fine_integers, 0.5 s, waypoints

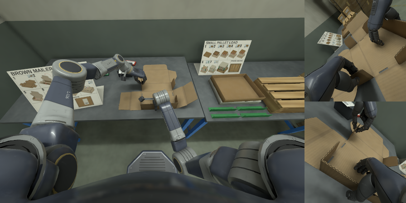R 473 -23 22, -11 1 -99, 99 5 -11, 65, tips 15 7 124, 22 89 126, 4 86 125, -12 87 121, -27 89 109. L 648 85 66, 12 -5 -99, -10 99 -6, 0, tips 16 -42 122, 23 -55 124, 6 -56 124, -10 -41 57, -21 -41 52. Base. Head 0 57. Camera 98 0 648, 54 0 -84, 0 -100 0
47336,-2317,2163,-21092,-22090,1037,6494,1502,737,12408,2154,8864,12562,383,8597,12525,-1222,8749,12142,-2728,8874,10872,64799,8469,6579,-1643,30219,-853,0,1558,-4189,12196,2327,-5495,12425,617,-5628,12352,-959,-4085,5745,-2149,-4096,5227,0,0,0,-10,9996

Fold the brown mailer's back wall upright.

46995,-2670,335,-20801,-21840,1891,7105,1471,733,12426,1901,8812,12557,572,9827,12723,-1229,8791,12142,-2729,8879,10870,61796,8433,7580,-1474,27568,-801,0,1777,-5451,11816,2227,-4895,12225,546,-4982,12172,-964,-4110,5694,-2149,-4196,5127,28,-18,1,-14,9992
